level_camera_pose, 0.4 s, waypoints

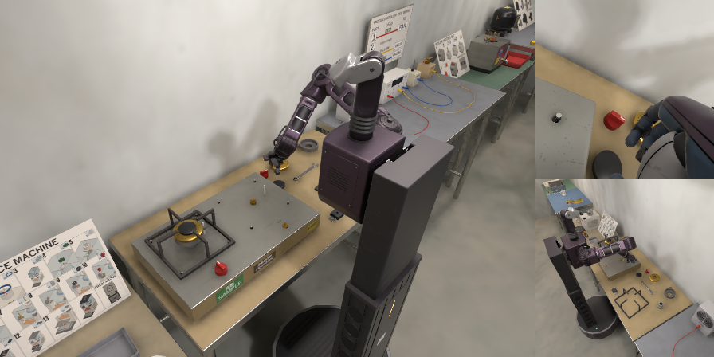R 24 884 1201, 0 100 -1, -34 1 94, 18, tips 14 18 91, 14 60 92, 5 37 62, -8 34 56, -18 33 50. Base. Camera 1030, 0 61 79, 100 0 0
R506721550500600499466501594018t500500500i500500500m500500500r500500500l500500500 B500500500

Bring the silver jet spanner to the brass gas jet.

R533734580500600499439501580014t500503500i500498499m500500501r500499500
